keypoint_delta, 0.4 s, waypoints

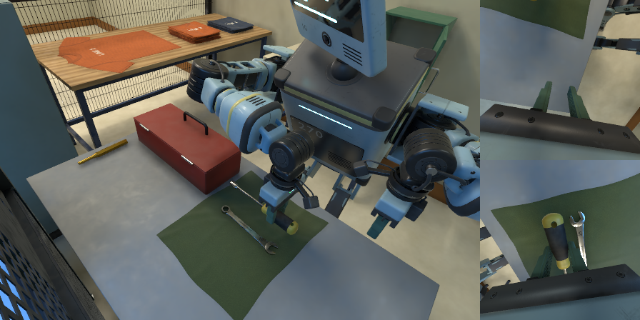R 128 543 421, 0 100 0, -70 0 -72, 32. L 335 474 344, 0 100 1, 69 0 72, 32. Base. Camera 610, 4 66 75, 100 -7 0

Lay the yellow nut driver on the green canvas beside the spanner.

R500525501478500477522500522 L500500500 B500500500
